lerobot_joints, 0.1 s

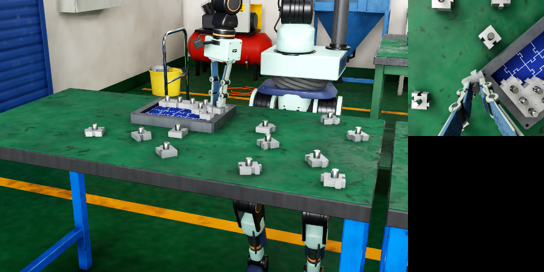R joints -11 29 -32 118 21 35 -9, 446 -133 106, 4 -7 -100, -42 -91 5, 17. Torso joints 403. Base. Camera 1749 359 480, -87 -36 -33, -38 92 0
{"j1.pos": -11.2, "j2.pos": 29.1, "j3.pos": -31.9, "j4.pos": 118.3, "j5.pos": 20.9, "j6.pos": 34.7, "j7.pos": -9.2, "grip.pos": 12, "t1.pos": 402.8, "forward.pos": 0.0, "left.pos": 0.0, "turn_left.pos": 0.0}

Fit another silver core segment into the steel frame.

{"j1.pos": -3.2, "j2.pos": 26.0, "j3.pos": -31.0, "j4.pos": 122.9, "j5.pos": 19.0, "j6.pos": 31.4, "j7.pos": -20.4, "grip.pos": 0, "t1.pos": 402.8, "forward.pos": -0.1, "left.pos": -0.1, "turn_left.pos": 0.0}
